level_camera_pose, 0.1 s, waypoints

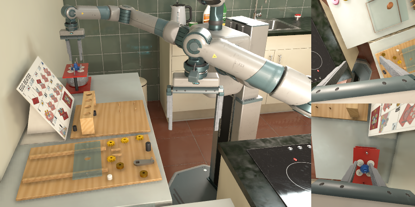R -465 546 1650, 0 100 1, -100 0 -9, 46. L 109 479 787, 0 100 0, -100 0 5, 128. Base. Camera 743, -1 46 89, 100 1 0
R384636662500600501400500491046 L527620447500600500400500505128 B500500500

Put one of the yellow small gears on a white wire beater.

R391636647500600501400501494046 L527620447500600500400500506128 B500500499
